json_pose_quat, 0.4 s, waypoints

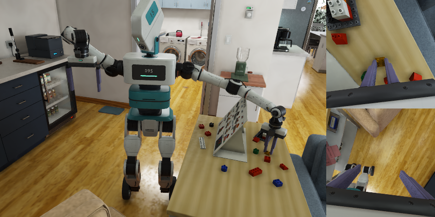R 407 -303 394, 0 0 -100, 0 -100 0, 128. L 350 732 19, 0 0 -100, 64 77 0, 25. Base. Camera 1542 114 812, -91 -1 -41, -3 100 3
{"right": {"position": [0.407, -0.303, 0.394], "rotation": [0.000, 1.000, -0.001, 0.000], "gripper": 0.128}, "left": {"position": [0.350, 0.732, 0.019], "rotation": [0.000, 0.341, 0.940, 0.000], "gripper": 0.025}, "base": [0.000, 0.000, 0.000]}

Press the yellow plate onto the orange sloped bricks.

{"right": {"position": [0.408, -0.303, 0.393]}, "left": {"position": [0.328, 0.740, 0.050], "rotation": [0.000, 0.340, 0.940, -0.001], "gripper": 0.000}}
